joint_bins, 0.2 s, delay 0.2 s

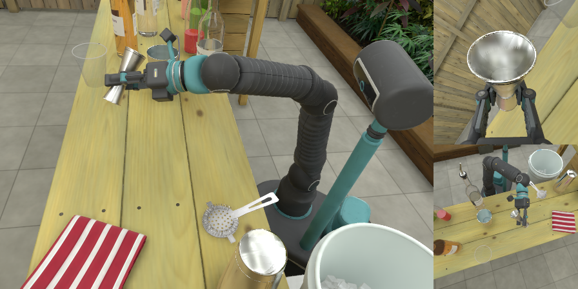R joints -62 10 62 -51 53 -83, 481 493 1111, 89 36 -29, 6 -71 -70, 26. Torso joints 154. Camera 29 889 1499, 31 -65 -69, -85 -52 10

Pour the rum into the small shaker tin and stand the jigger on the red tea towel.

119 137 116 141 130 92 0 128
